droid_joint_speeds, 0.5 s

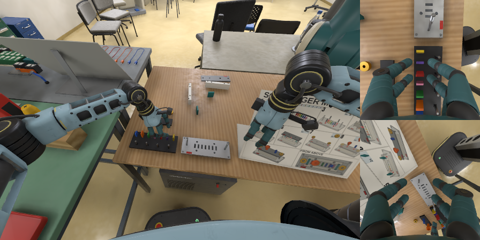R joints 77 85 -66 137 -83 98 97, 328 -284 210, 0 0 -100, -72 69 0, 48, tips 19 -32 131, 19 32 131, -19 32 131, -19 -32 131. L joints 74 29 -86 90 -90 71 -137, 467 17 78, -9 -33 -94, -97 26 0, 28, tips 19 22 131, 19 -22 131, -19 -22 131, -19 22 131. Torso joints 647. Base. Camera 127 -11 589, 60 -8 -79, -13 -99 0

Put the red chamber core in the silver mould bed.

[0.00, 0.00, 0.00, 0.00, 0.00, 0.00, 0.00, 0.57, 0.000, 0.000, 0.000, 0.000, 0.000, 0.000, 0.000, 0.000, 0.000, 0.000, 0.000, 0.000, -0.04, -0.02, -0.02, -0.04, -0.03, -0.04, -0.02, 0.75, 0.000, 0.000, 0.000, 0.000, 0.000, 0.000, 0.000, 0.000, 0.000, 0.000, 0.000, 0.000, 0.000, 0.000, 0.000, 0.000]
